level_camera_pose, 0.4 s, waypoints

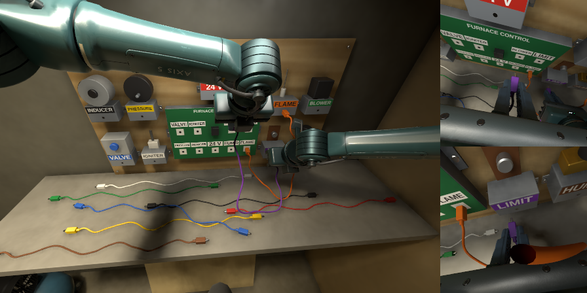R 180 379 441, -8 77 64, 100 3 8, 12. L 38 216 395, -6 76 64, 100 1 9, 12. Base. Head 0 35. Camera 479, 0 58 81, 100 0 0
R545595360492577564600503508012 L510554349494576564600501509012 B500500500 E500500

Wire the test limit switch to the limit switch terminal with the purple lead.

R548595361493576564600503508000 L510554349494576564600501509000
